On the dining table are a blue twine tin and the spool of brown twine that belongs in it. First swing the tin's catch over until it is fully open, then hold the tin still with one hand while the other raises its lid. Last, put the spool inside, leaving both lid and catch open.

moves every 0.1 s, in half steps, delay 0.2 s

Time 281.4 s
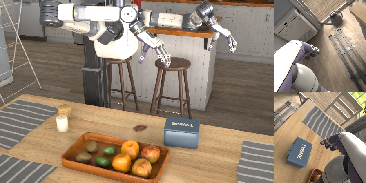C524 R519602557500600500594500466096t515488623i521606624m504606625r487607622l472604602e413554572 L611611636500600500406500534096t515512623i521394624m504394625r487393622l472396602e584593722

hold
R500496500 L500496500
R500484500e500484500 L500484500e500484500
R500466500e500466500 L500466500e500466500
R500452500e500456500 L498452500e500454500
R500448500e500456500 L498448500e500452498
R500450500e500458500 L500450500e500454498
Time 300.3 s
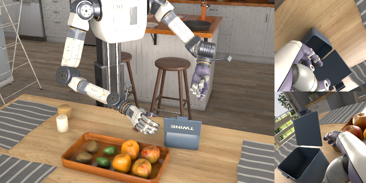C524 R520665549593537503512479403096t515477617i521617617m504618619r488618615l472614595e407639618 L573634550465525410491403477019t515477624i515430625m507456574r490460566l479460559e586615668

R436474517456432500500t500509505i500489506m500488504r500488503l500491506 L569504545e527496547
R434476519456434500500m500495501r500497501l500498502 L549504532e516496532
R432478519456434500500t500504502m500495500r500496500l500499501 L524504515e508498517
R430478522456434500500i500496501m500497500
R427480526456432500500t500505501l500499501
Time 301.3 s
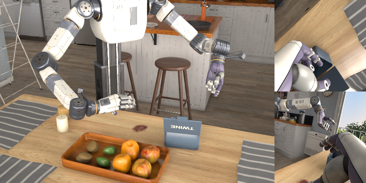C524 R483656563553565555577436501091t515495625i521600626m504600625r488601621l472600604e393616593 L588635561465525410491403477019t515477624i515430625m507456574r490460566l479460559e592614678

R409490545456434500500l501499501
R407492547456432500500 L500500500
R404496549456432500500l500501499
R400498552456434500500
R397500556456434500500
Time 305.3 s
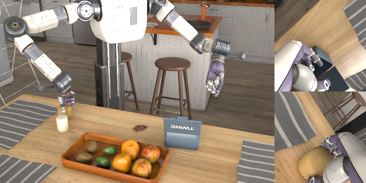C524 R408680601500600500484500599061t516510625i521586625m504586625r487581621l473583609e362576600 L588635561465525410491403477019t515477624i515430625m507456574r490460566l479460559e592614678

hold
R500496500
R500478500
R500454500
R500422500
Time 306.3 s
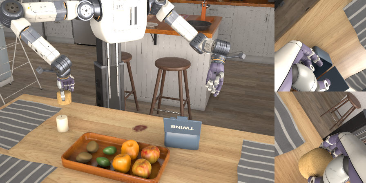C524 R412654599500600499488501599056t515511624i521582625m504582625r487577621l473580609e361556600 L588635561465525410491403477019t515477624i515430625m507456574r490460566l479460559e592614678

R602498452502542500500
R604502452502542500500
R607502455500542500500
R607502457498540500500
R607502457498540498500
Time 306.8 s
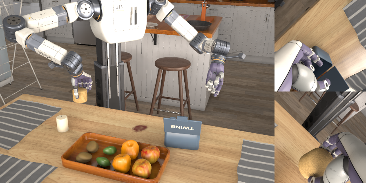C524 R434651588500600501521500598056t515511624i521582625m504582625r487577621l473580609e364574597 L588635561465525410491403477019t515477624i515430625m507456574r490460566l479460559e592614678

R605502455500540498500
R605502455500538500500
R605502457498536500500
R607502457498538498500
R605502457498538498500
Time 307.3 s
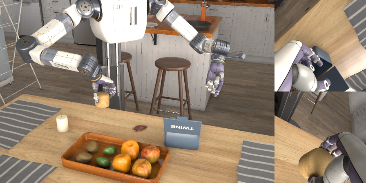C524 R462652577499600501554500584056t515511624i521582625m504582625r487577621l473580609e379597590 L588635561465525410491403477019t515477624i515430625m507456574r490460566l479460559e592614678

R606502459500536500500
R607502459500534500500
R607502459498534498500
R606502459498534498500
R606502459498534500500
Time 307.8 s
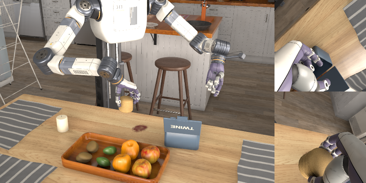C524 R491652565499600501578500562055t515512624i521582625m504582625r487577621l473580609e399608582 L588635561465525410491403477019t515477624i515430625m507456574r490460566l479460559e592614678

R607504459498534500500
R606504459498534498500
R606504459498534498500
R606504459498532498500
R606504459498530500500
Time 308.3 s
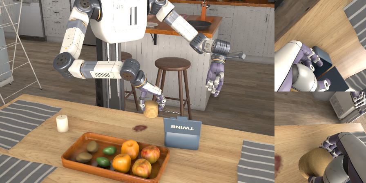C524 R519653554500600501594500535055t515512624i521582625m504582625r487577621l473580609e422612578 L588635561465525410491403477019t515477624i515430625m507456574r490460566l479460559e592614678

R606504461498522500500
R600504464498512498500
R579504471
R554502479
R527502488
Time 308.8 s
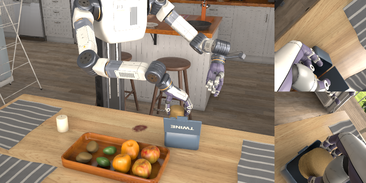C524 R546654544500600501599500516055t515512624i521582625m504582625r487577621l473580609e449609577 L588635561465525410491403477019t515477624i515430625m507456574r490460566l479460559e592614678

R507500495
hold
hold
hold
hold
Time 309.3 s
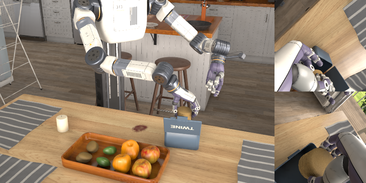C524 R551654542500600500599500516055t515512624i521582625m504582625r487577621l473580609e458606577 L588635561465525410491403477019t515477624i515430625m507456574r490460566l479460559e592614678

R500518498
R501538494500502500500
R501560496
R502570498
R500572500
R500560500
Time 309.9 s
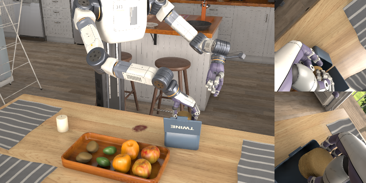C524 R551661541500600500599500516055t515512624i521582625m504582625r487577621l473580609e460607579 L588635561465525410491403477019t515477624i515430625m507456574r490460566l479460559e592614678

R500546500
R500532500
R500524500
R500522502
hold
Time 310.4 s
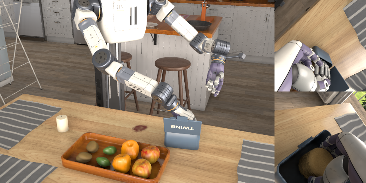C524 R551677541500600500599500516055t515512624i521582625m504582625r487577621l473580609e466609583 L588635561465525410491403477019t515477624i515430625m507456574r490460566l479460559e592614678

R500504500
hold
hold
Rt500511499i499494500m500495499
Rt500504500i500498500m500498500
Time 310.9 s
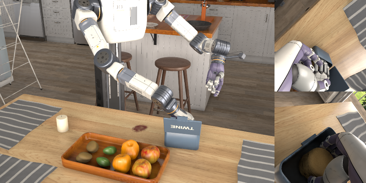C524 R551679542500600500599500516055t515511624i521582625m504582625r487577621l473580609e467609584 L588635561465525410491403477019t515477624i515430625m507456574r490460566l479460559e592614678

Rt500499500i500501500m500501500r500501500l500501500
Rt500497500i501503500m500503500r500504500l500504500
Rt500496500i500505500m500505500r500506500
Rt500489500i500511500m500512500r500515500l500514498
Rt500491500i500508500m500509500
Rt500495500l500508498
hold
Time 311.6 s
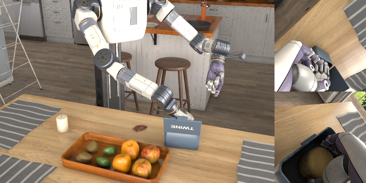C524 R551679541500600500599500516074t515502624i521591625m504591625r487588621l472591608e467609584 L588635561465525410491403477019t515477624i515430625m507456574r490460566l479460559e592614678

hold
R500496500
R500478500
R500456498
R498426498
R498404502
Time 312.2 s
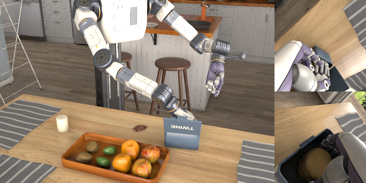C524 R552676541500600500599500515079t515500624i521593625m504594625r487593621l473595607e466609583 L588635561465525410491403477019t515477624i515430625m507456574r490460566l479460559e592614678

R490396515
R480404531
R466418549e438508486
R458434560
R463452553
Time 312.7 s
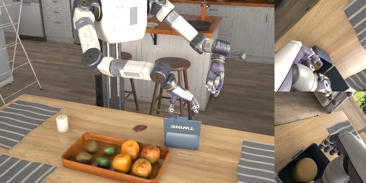C524 R549652546500600499599500515079t515500624i521593625m504594625r487593621l473595607e454607577 L588635561465525410491403477019t515477624i515430625m507456574r490460566l479460559e592614678

R473468540
R489484522
hold
hold
hold
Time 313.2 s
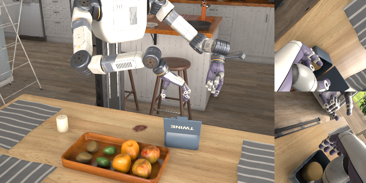C524 R541642556500600499599500515079t515500624i521593625m504594625r487593621l473595607e442609576 L588635561465525410491403477019t515477624i515430625m507456574r490460566l479460559e592614678

hold
hold
R500500500
hold
hold
